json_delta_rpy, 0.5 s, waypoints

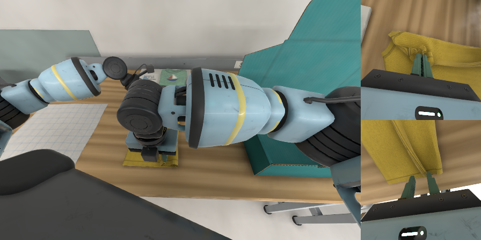R 340 141 46, 0 3 -100, 26 -96 -3, 30. L 551 233 37, 17 -63 -76, -96 -27 1, 3. Base. Head 20 50. Camera 218 26 401, 61 22 -77, 34 -94 0

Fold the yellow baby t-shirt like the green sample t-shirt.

{"right": {"position": {"x": 2.9, "y": -7.9, "z": 34.7}, "rotation": {"roll": 0.4, "pitch": 0.2, "yaw": 0.0}, "grip": 0.30}, "left": {"position": {"x": 0.4, "y": 0.1, "z": 0.4}, "grip": 0.01}}
